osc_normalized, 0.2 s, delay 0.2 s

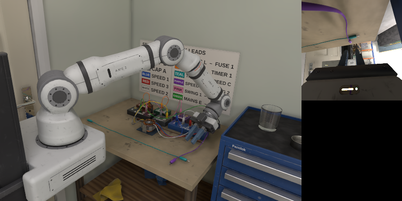R 470 -290 82, -77 22 -59, -28 -96 0, 23. Base. Camera -376 -642 602, 78 52 -36, 56 -82 3

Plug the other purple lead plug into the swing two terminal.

[-0.150, 0.060, -0.098, -0.004, -0.032, 0.061, 0.58, 0.000, 0.000, 0.000]
